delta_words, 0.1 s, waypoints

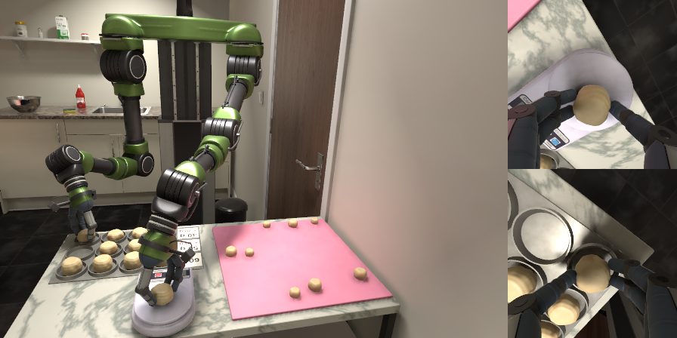R -508 528 882, 0 100 0, -80 0 60, 38, tips 0 -28 145, 12 28 147, -12 28 147. L -185 491 583, 0 100 1, -45 1 -89, 39, tips 0 29 145, 12 -28 146, -12 -28 146. Base. Camera 563, 1 32 95, 100 -4 0

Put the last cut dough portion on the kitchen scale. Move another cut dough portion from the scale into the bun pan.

R down 5 away 1 tipaway 0 close 3t500501500i500499500m500499500 L down 7 near 1 tipaway 0 close 2t500499500i500501500m500501499 B500500500
